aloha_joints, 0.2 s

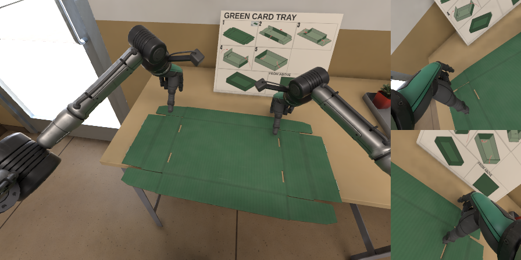R joints 58 27 -48 78 33 -75 37, 635 -160 824, -11 0 -99, 99 -3 -11, 72, tips 15 -12 123, 15 106 124, 6 43 75, -10 40 66, -21 39 60. L joints 57 33 -40 96 36 -88 35, 593 168 916, -8 0 -100, -100 3 8, 72, tips 15 12 123, 15 -105 124, 6 -43 74, -10 -40 66, -21 -39 60. Torso joints 232. Base. Head 10 40. Camera 143 15 1282, 66 14 -74, 18 -98 -2
[0.991, 0.577, -0.690, 1.683, 0.636, -1.542, 0.608, 0.75, 0.015, 0.012, 0.123, 0.015, -0.105, 0.124, 0.006, -0.043, 0.074, -0.010, -0.040, 0.066, -0.021, -0.039, 0.060, 1.010, 0.477, -0.834, 1.367, 0.577, -1.310, 0.637, 0.75, 0.015, -0.012, 0.123, 0.015, 0.106, 0.124, 0.006, 0.043, 0.075, -0.010, 0.040, 0.066, -0.021, 0.039, 0.060, 0.232, 0.000, 0.000, 0.000, 0.179, 0.700]

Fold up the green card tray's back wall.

[1.028, 0.463, -0.747, 1.487, 0.579, -1.443, 0.578, 0.75, 0.015, 0.012, 0.123, 0.015, -0.106, 0.124, 0.006, -0.044, 0.074, -0.010, -0.040, 0.066, -0.021, -0.039, 0.060, 1.010, 0.478, -0.834, 1.369, 0.577, -1.311, 0.638, 0.74, 0.015, -0.012, 0.123, 0.015, 0.105, 0.124, 0.006, 0.043, 0.075, -0.010, 0.040, 0.066, -0.021, 0.039, 0.060, 0.232, 0.000, 0.000, 0.000, 0.178, 0.698]
